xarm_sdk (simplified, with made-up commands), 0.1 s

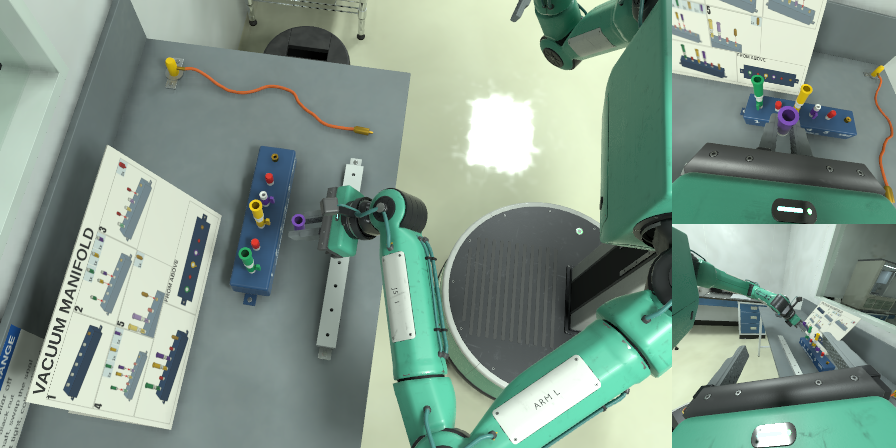R 371 -246 334, 28 96 -8, 91 -24 33, 110. L 635 164 164, 79 1 -61, 1 -100 0, 18. Base. Camera 505 548 1217, 6 -36 -93, -99 -16 0
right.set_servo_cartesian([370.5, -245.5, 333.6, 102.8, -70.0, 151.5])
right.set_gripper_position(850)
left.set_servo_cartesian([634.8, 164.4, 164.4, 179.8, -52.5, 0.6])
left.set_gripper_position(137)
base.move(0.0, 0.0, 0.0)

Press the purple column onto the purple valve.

right.set_servo_cartesian([370.4, -245.6, 333.7, 102.8, -69.9, 151.5])
left.set_servo_cartesian([663.6, 120.9, 160.6, 179.7, -52.6, 0.7])
left.set_gripper_position(0)
base.move(-0.1, 0.0, 0.0)
